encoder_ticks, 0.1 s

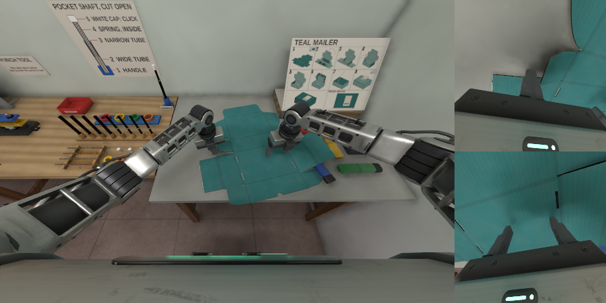R joints 56 38 -77 79 66 -75 29, 476 -213 796, 0 3 -100, 21 -98 -3, 76. L joints 40 9 -48 67 38 -86 52, 491 57 783, 3 -12 -99, 24 -96 12, 0. Torso joints 463. Base. Head 0 55. Camera 112 0 1325, 57 0 -82, 0 -100 0
2680,2478,1170,2951,2801,1190,2381,76,2506,2146,1501,2813,2482,1070,2645,0,463,0,0,2048,2047,2674

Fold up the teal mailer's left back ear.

2671,2491,1162,2944,2790,1200,2347,76,2507,2145,1501,2811,2483,1070,2643,0,463,0,0,2048,2046,2673
